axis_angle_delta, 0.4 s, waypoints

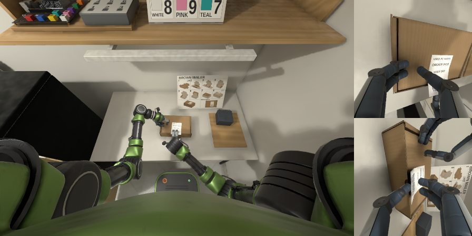R 432 12 107, 82 0 -58, 58 3 82, 14, tips 0 -12 147, 12 19 146, -12 20 147. L 520 95 100, 4 -35 -94, -5 -94 34, 16, tips 0 17 145, 12 -17 146, -12 -17 146. Base. Head 0 60. Camera 99 1 924, 50 0 -87, 0 -100 0

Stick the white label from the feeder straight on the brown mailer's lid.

right position: 0.7 0.0 -0.5; gripper: 1.4; thumb: 0.0 0.0 0.0; index: 0.0 0.0 0.0; middle: 0.0 0.0 0.0
left position: 0.1 0.0 -0.5; rotation: 1.00 -0.01 0.00 0.3; gripper: 1.9; thumb: 0.0 0.2 0.1; index: 0.0 0.0 0.1; middle: 0.0 0.0 0.1
base: 0.0 0.0 0.0
